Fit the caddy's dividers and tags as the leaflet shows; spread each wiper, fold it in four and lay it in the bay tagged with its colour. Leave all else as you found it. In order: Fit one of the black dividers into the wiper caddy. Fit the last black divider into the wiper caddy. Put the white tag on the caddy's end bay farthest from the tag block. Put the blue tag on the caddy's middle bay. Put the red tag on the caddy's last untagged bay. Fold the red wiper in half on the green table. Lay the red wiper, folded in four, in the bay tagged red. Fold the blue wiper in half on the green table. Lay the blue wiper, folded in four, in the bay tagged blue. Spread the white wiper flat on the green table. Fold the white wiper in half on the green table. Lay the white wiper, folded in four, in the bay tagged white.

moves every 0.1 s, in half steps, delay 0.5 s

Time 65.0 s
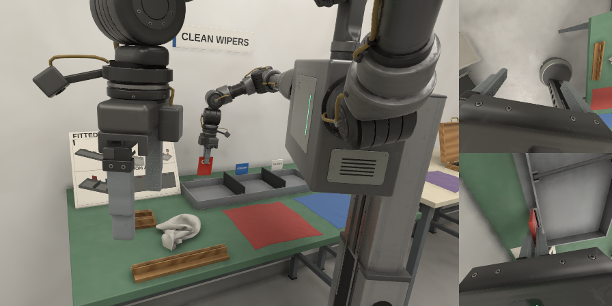C516 R478616598489599494545500411005e538518603 L472543335500600500503500600110e530454315

R504506502506500488500
R495508496511500477500
R490512493514500472500
R488518494514500472500
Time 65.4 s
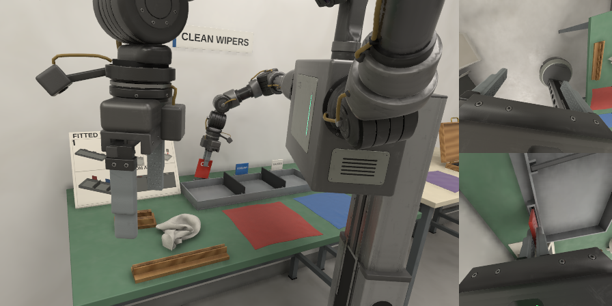C516 R477620597479597489545500411005e545520604 L472543335500600500503500600110e530454315

R489522495510500483500
R492526496504500492500
R498524497
R499520498
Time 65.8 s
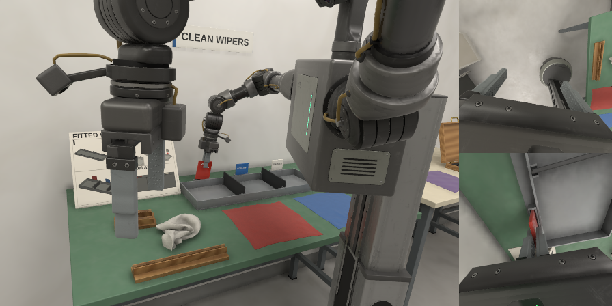C516 R477621597489599494545499411005e539520603 L472543335500600500503500600110e530454315

R499514498
R497510500500500500521
hold
hold
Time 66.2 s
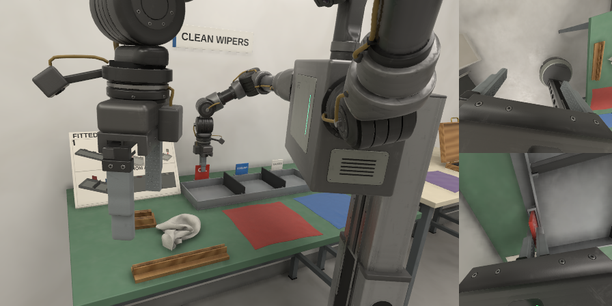C516 R475626596500600499545499411005e525521598 L472543335500600500503500600110e530454315

hold
hold
hold
hold
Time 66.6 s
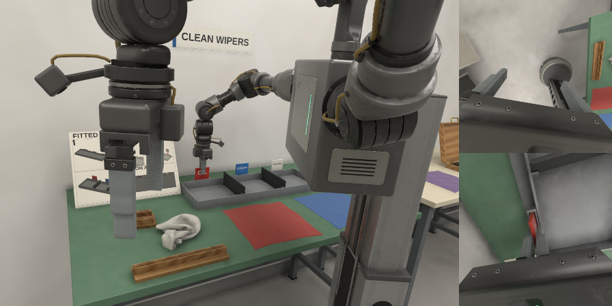C516 R475629596501600499545499411005e524522598 L472543335500600500503500600110e530454315

hold
R500484500 L500500500500500500460
R500468497 L500500500500500500460
R503444493500506500500 L500500500500500500460
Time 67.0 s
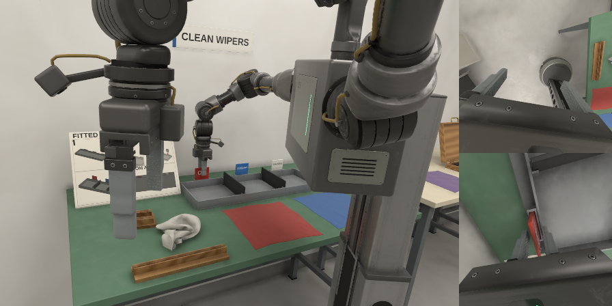C516 R474629596500600499545499411026e523523597 L472543335500600500503500600110e530454315

R504428482500516500518 L502500499500500500460
R512432459502538499500 L502500499500500500460
R519450434502562499500e516480505 L502500499500500500468
R525478415502578499500e503490500
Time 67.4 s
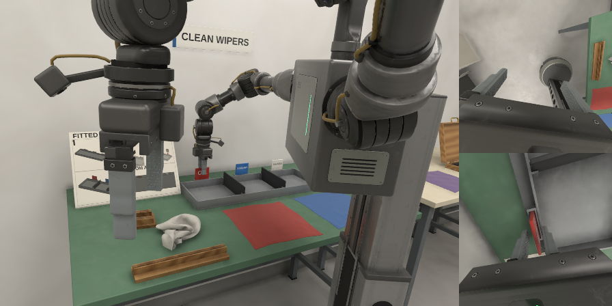C516 R474627596500600499545499411026e524522598 L472543335500600500503500600110e530454315

R528498406500588500500e496500498
R528510403499592498500e483506493
R528510403499592498500
R529512400500594500500
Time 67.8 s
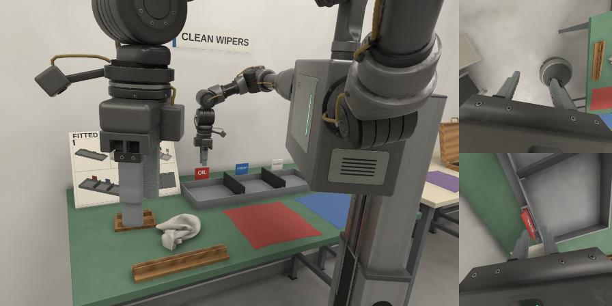C516 R476614590500600500528500404026e529518600 L472543335500600500503500600054e530454315

R530514402500594500500
R529514400500594500500
R527514401499594498500e438514466
R528516403499594498500e431512459
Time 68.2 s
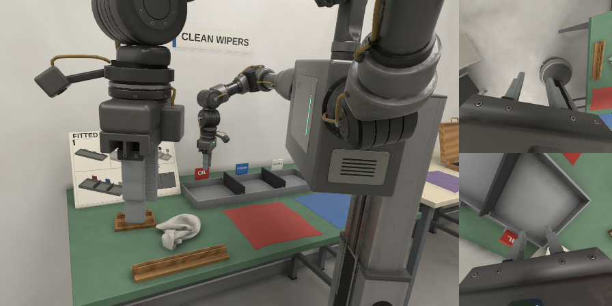C516 R481614571500600500468500405043e528517599 L472543335500600500503500600044e530454315

R528518403500594500500
R530518404500592500500
R528516403500592500500
R528518406500592500500
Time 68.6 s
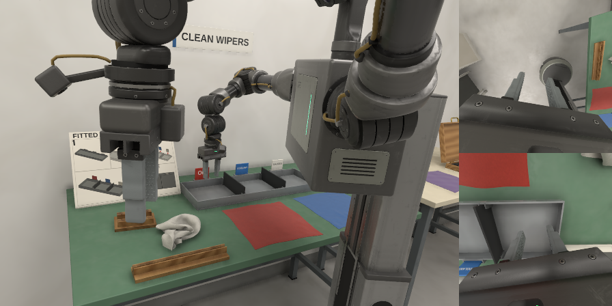C516 R487616551500600500417500444044e519520596 L472543335500600500503500600044e530454315

R526518410500586500500e421526419 L500500500
R522514428497570500500e443520428
R514510451499548498500
R510506476500526500500
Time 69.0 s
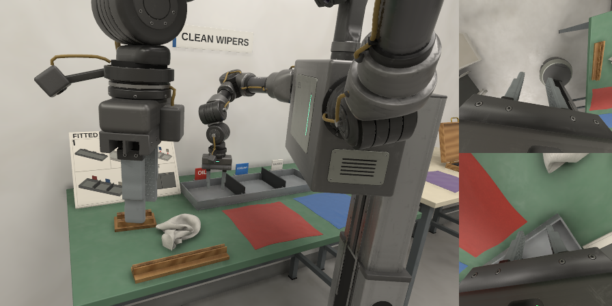C516 R492620531500600500400500506044e504524586 L472543335500600500503500600044e530454315

R504502492500510500500
hold
hold
hold
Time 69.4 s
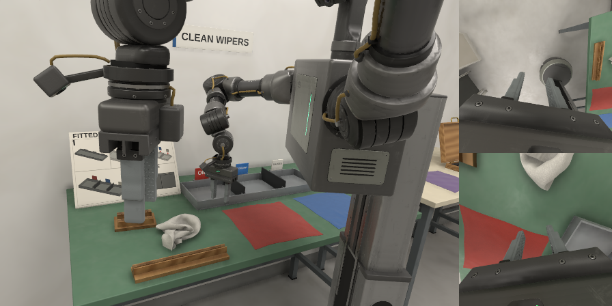C516 R497623514500600500417500556044e489529571 L472543335500600500503500600044e530454315

B500500499
B495500492
B488500478
R505498504 B479501462
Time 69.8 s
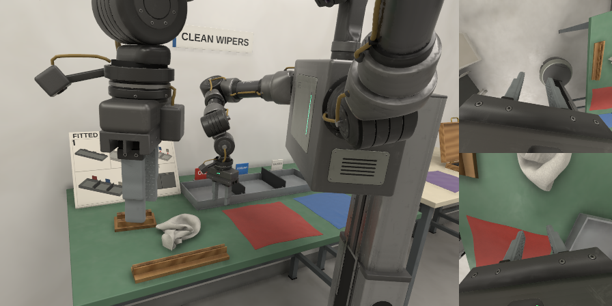C516 R497624512500600500422500562044e486530567 L472543335500600500503500600044e530454315

L506494505 B472501449
B466502440
L504498505 B462502433
R503500500 B460503430
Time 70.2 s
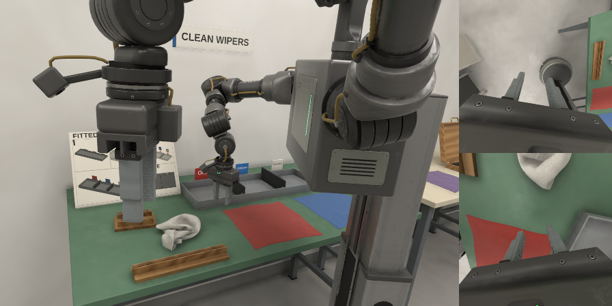C516 R499624513501600500423501563044e488530568 L471543336500600500504500600044e529454316

B460503431
B464502436
B467502444
L498500497 B473501453
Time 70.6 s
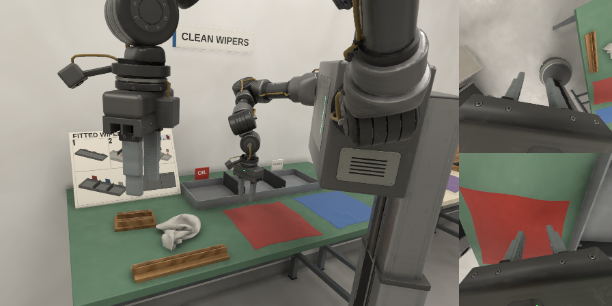C516 R525624524501600500434501575044e518530578 L468543355500600500521500598044e522454323

R496500498 B481501467
B490501481
L493504497
R493500500
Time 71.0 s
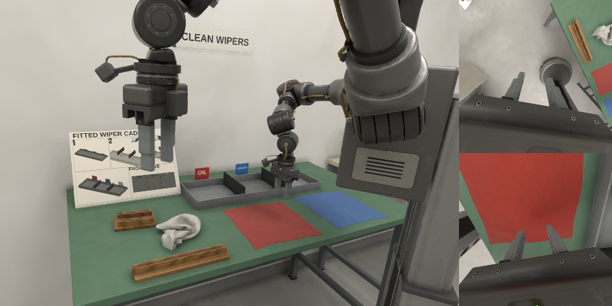C516 R560624531500600499451501587044e565530586 L469543377500600500540500592044e515454335

L497502500
hold
R504500499
L504498499
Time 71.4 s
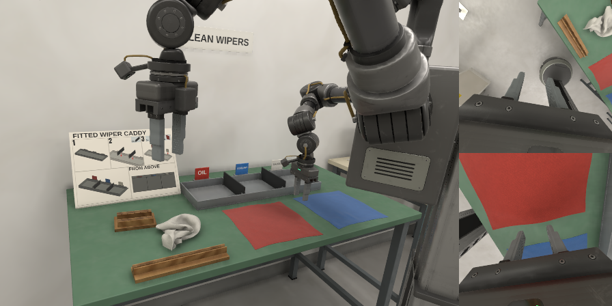C516 R575623531500600500459500591044e589530585 L471543386500600500548500588044e512454342

hold
hold
hold
hold
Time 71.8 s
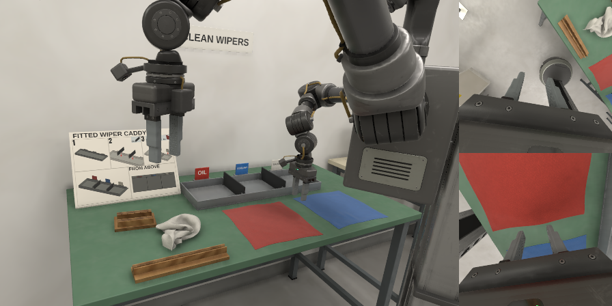C516 R573623532500600500459501591044e589530585 L470543385500600500548500588044e512454342

L502500496503500500500
L500504490504500502500
L498508484506500501500
L496512478508500501500e511516467
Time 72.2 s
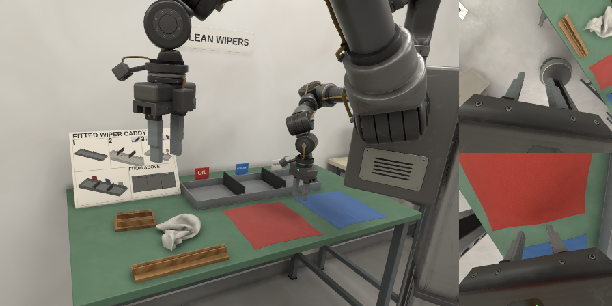C516 R574624531500600499459501591044e589530585 L470543385500600500548500588044e512454342

L495514476514500502500e517522458
L498518474515502504500
L500524473517504503500
L501532474520504503500e518548443
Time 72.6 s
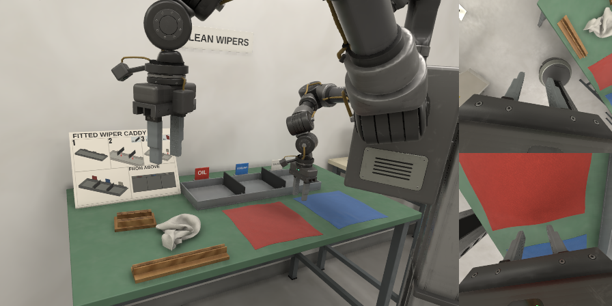C516 R574624532500600499459501591044e589530585 L470543384499600502548498588044e513455340

L499538478522504504500e520556439
L501546484524506505500e519568437
L504554495525508504500e514580438
L506560505528510504500e511590443
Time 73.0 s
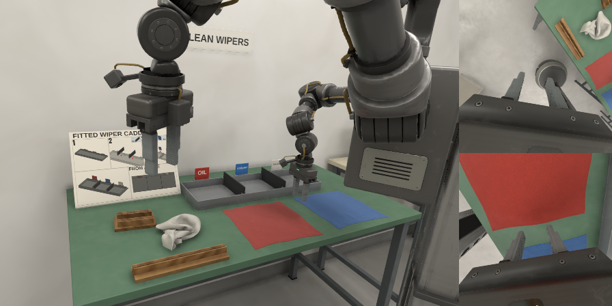C516 R574624531500600499459501591044e589530585 L469547379498599512549491587044e516460332

L506566518531512505500e507602448
L506570533531514505500e499610458
L505574548531514505500e492618469
L505578561530516503500e481622484
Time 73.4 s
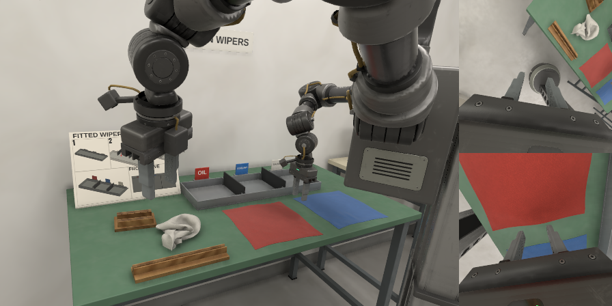C516 R574624531500600499459501591044e589530585 L469555375497596527552478582044e519471319

L507582574528516502500e472632498
L509586585526516498500e463632514
L513586599525520497500e456628532
L520590606521520492500e452626547
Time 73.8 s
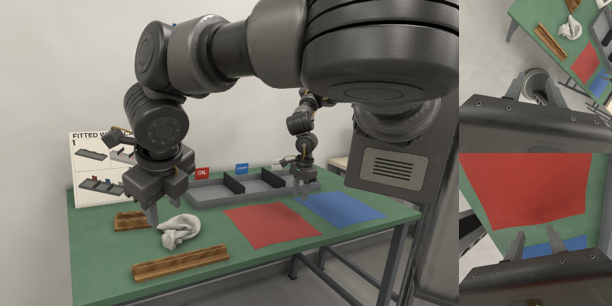C516 R574624531500600499459501591044e589530585 L471569380498588548560463571044e520492308

L524584618518524494500e445616564
L533580627515528494500e442606579
L544572639514532495500e437598597
L551564646512536499500e438588612
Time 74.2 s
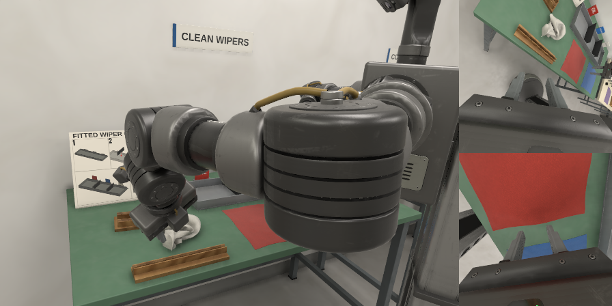C516 R574624531500600500459501591044e589530585 L472586396504577564568451555044e515518307

L561556649510540503500e439572623
L568548648506544505500e439554633
L573540642504546509500e442536641
L576532632502548513500e448520646
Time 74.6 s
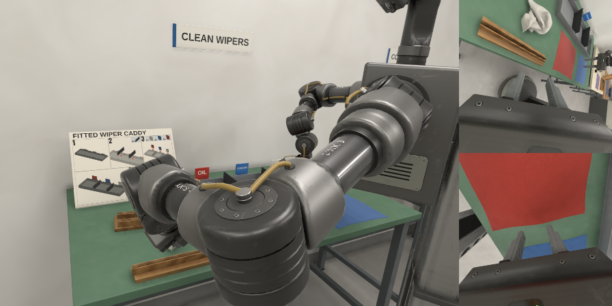C516 R574624531500600500459500591044e589530585 L478603420521567571573441535044e504542320

L579528623500550517500e457508652
L577524610498550521500e464494655
L574522599498552524500e473482653
L565520586497552527500e480470650
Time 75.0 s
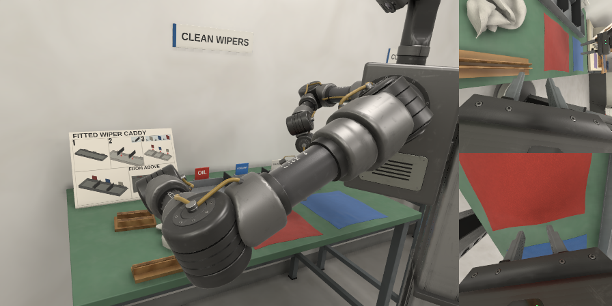C516 R574624531500600500459501591044e589530585 L492614450540564566580441508044e492558345

L556518573495550531500e490460643
L547514562495548534500e499452634
L538514552495546534500e508448630
L527512544495544534500e515446620
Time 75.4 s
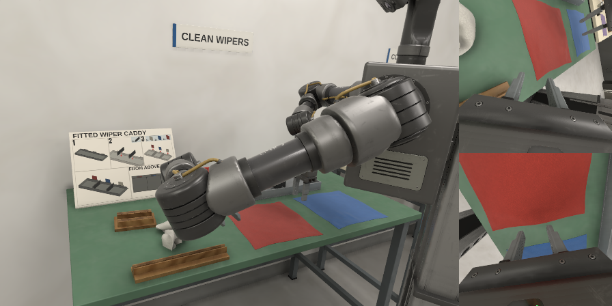C516 R574624531500600500459501591044e589530585 L508620474552569550585451478044e483560376

L515510538493542535500e522444612
L505508534493540535500e528446603
L497504530493538535500e532444595
L492500526495534534500e533448583
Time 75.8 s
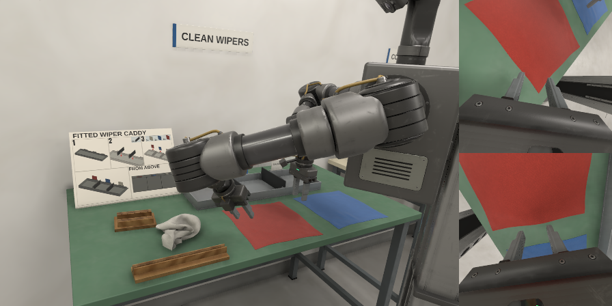C516 R574624532500600500459501591044e589530585 L519624489550581529580469449044e481553406

L486498522495530531500e534452574
L484496522494526529500
L481492519496524528500
L483492517498522524500
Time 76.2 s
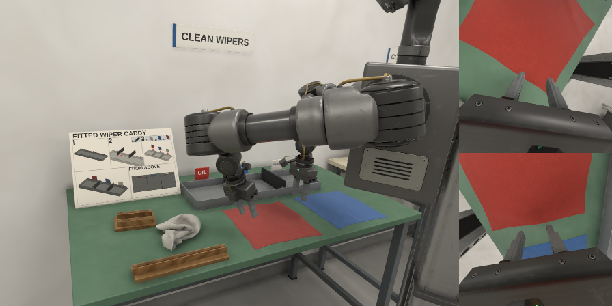C516 R574624532500600500459501591044e589530585 L522626497535593513568484428044e486542429

L483492515497518520500e527468537
L487492512497514517500
L489492508497510512500
L492496506497506510500
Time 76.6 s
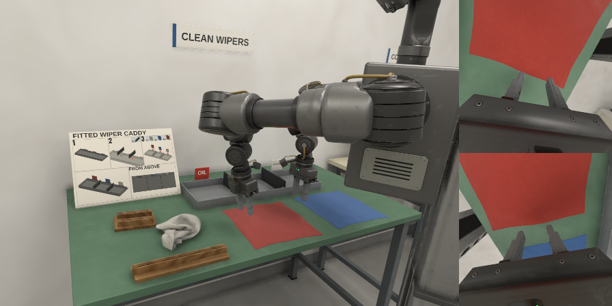C516 R574624531500600500459501591044e589530585 L520626501516599504554494416044e493532444

L495498504499504506500
hold
hold
R498518497 L503518500
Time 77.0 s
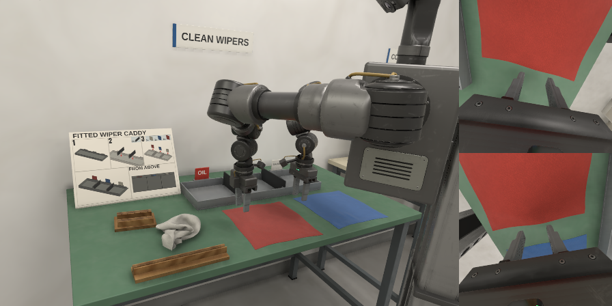C516 R574624531500600499459501591044e589530585 L516624504503600501543499410044e499526452

R496540495 L507538503
R495560496501502502500 L511558505
R495566496 L509566506500502500500
R495566496 L508566504
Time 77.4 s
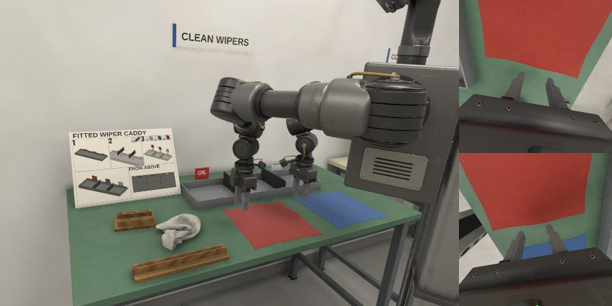C516 R574624532500600499459501591044e589530585 L515624505500600500541500409044e500525454

R496558495 L507558503
R498548497500502500500 L503548500
R499534498 L502536499e509536496
R500520500 L500518500
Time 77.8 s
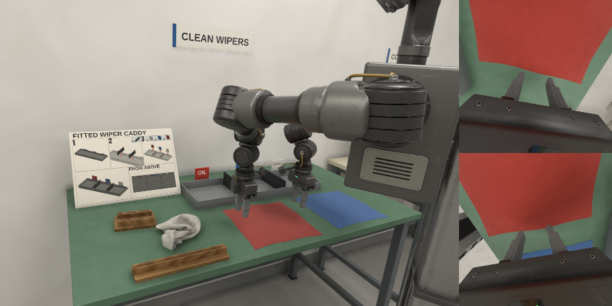C516 R573632531500600500459500591044e589536584 L517632506500600500541500409044e502530455

L500506500
hold
R500506500500500500490 L500506500500500500490
R500506500500500500490 L500506500500500500490
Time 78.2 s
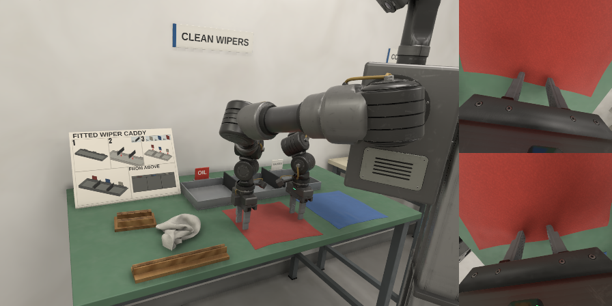C516 R572644530500600500460500592044e590546582 L518643506500600500540500408044e507539457

R500506500500500500490 L500506500502500499490
R500506500500500500490 L500506500500500497490
R500506500500500500490 L500506500499500498490
R500506503500500500490 L498506501500500500490
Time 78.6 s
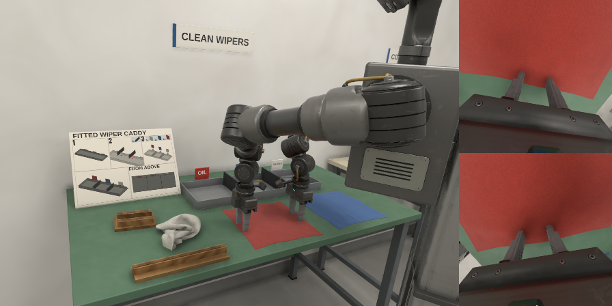C516 R572644530500600500460500592044e591547582 L518644506500600500540500408044e507542456

R500506503500500500490 L500506500500500500490
R500506503500500500492
R501506502500500500492
hold
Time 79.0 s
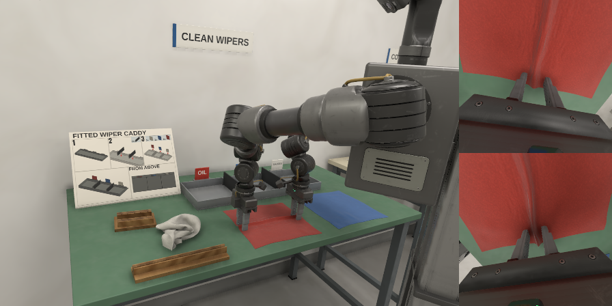C516 R572644530500600500460500592024e590547582 L518644506500600500540500408034e507542456

L498506501500500500490
L497506500500500500490
L499506498500500500490
L500506500500500500492
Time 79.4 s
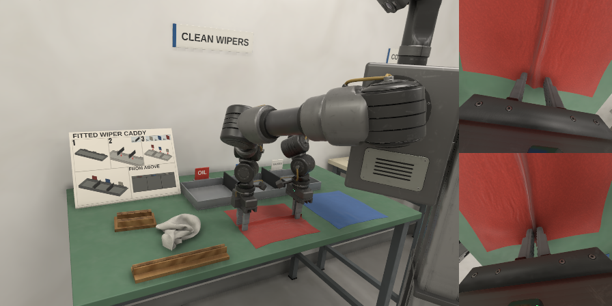C516 R572644530500600500460500592006e590547582 L518644506500600500540500408034e507542456

L498506501500500500493
R500506503
hold
hold
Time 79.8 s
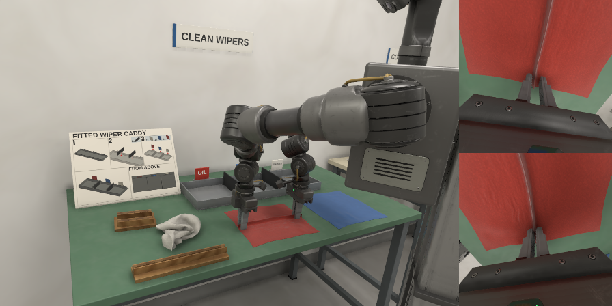C516 R572644530500600500460500592006e590547582 L518644506500600500540500408015e507542456

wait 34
R501486504500498500500e496486501 L499486496500496500500
R502462506500494500500e493466507 L501462492500494500500
R500430507500492500495e489442513 L505430489500492500495
R501410504500488500500 L510408483500490500500
R501400504500486500500 L514398478500486500500
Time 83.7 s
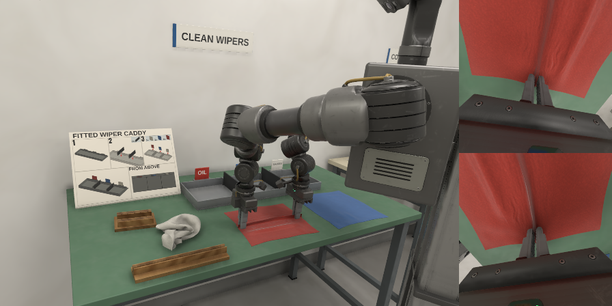C516 R572644530500600500460500592006e590547582 L518644506500600500540500408007e507542456

R499400508500482500500 L518400474499482498500
R497412512502476499500e497420510 L525412470499476498500e474438482
R497450510502482499500e495448504 L519450479499482498500e486460488
L509482489e496484498
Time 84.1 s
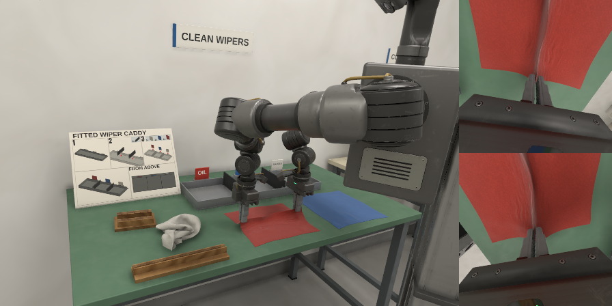C516 R572635531500600500456500590004e589541583 L519635505500600500544500410005e503537454

R500500500500498500500 Le500500500
L498500501500500500500
hold
hold
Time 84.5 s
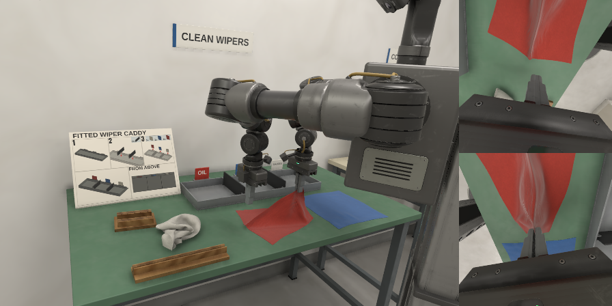C516 R572616533500600500444500583002e589525586 L522616499500600501556501417000e497524450

L503514508500500500540 B500500500
L507532517500502500540
R500500500 L510548527500502500540
L511554532500502500540
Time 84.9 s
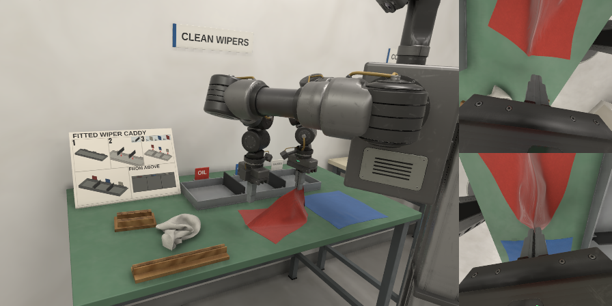C516 R572615533500600500442500582002e588522586 L523615499500600500557500418000e496522449

L512556533500502500528
L511554529500504500500
L509556523
L507556517501502502500
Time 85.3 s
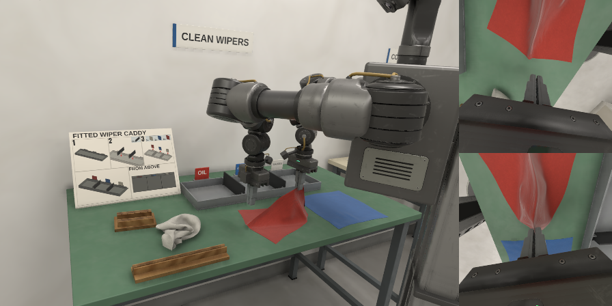C516 R572615533500600500443500582002e588522586 L524619501500600500557500418009e498524451

L505554511
L502550506
L500544503e516538501
L499534498e510534497
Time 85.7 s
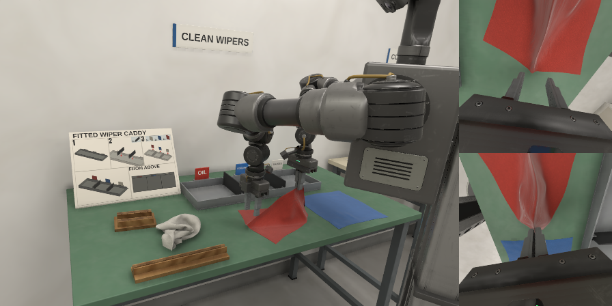C516 R572615533500600500443500582002e588522586 L526630507501600500555500416044e505532456

L499520498e505522496
L499506498
R500500500
L499506498500500500490
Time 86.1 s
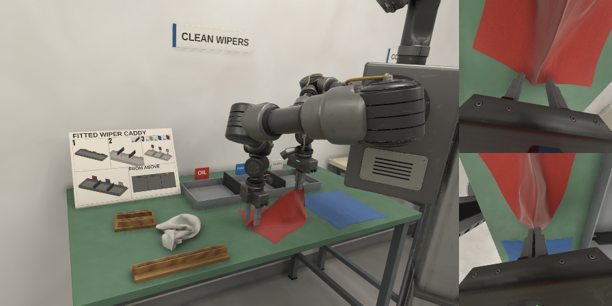C516 R572615533500600500443500582002e588522586 L527641509500600500555500416044e510540459

L499504498500500500490
L499504498500500500490
L500504500500500500490
L500504500500500500490
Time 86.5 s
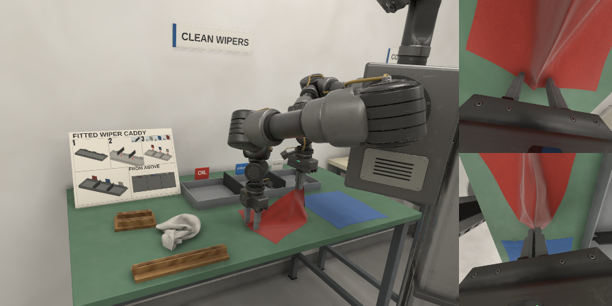C516 R572615533500600500443500582002e588522586 L527644509500600500555500416044e512545459

L500504500500500500490
L500504500500500500490
L500504500500500500490
L500504497500500500492
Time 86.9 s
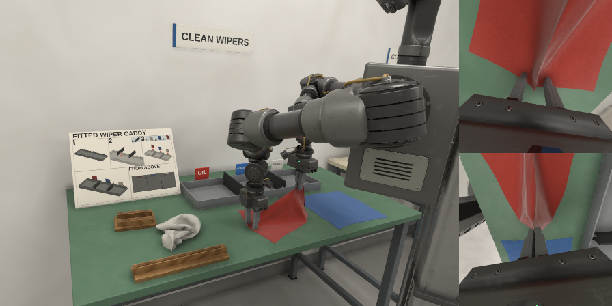C516 R572615533500600500443500582002e588522586 L527644509500600500555500416034e511545459

L500504497500500500493
hold
L500504500500500500495
hold
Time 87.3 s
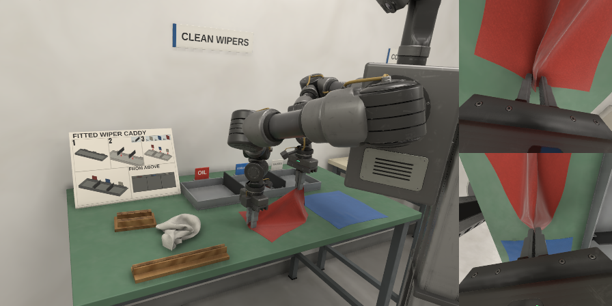C516 R572615533500600500443500582002e588522586 L527644509500600500555500416015e512545459

hold
hold
hold
R498496501 L498486494500498500500
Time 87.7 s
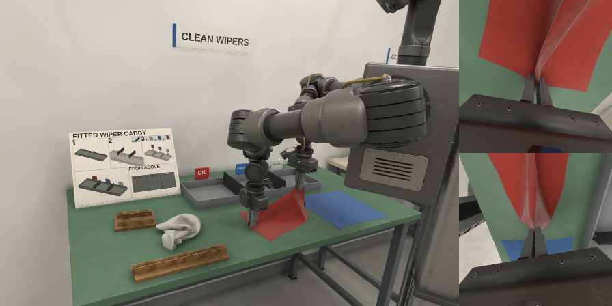C516 R572615533500600500443500582002e588522586 L527644509500600500554500416003e511545459

R500492503500498500500 L498464487
R500486503 L495434479500496500500
R500482503500496500500 L492412471499494498500
R501480504500496500500 L494402467499492498500
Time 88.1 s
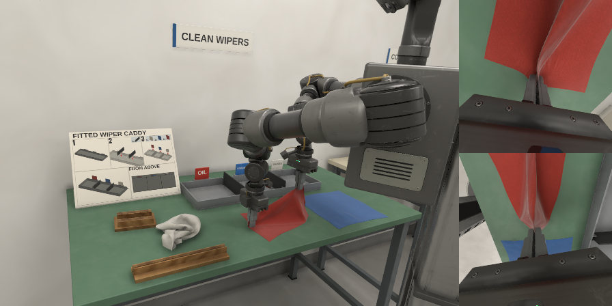C516 R572615533500600500443500582002e588522586 L527644509500600500554500416003e512545459

R499482506500492500500e504472505 L499402464500490500500e459422478
R495484511500484500500e500464500 L508408457500484500500e466406480
R492484513500476500500e504468502 L518416447499474498500e469406478
R489488513500470500500e508482504 L532434442499466498500e480422480
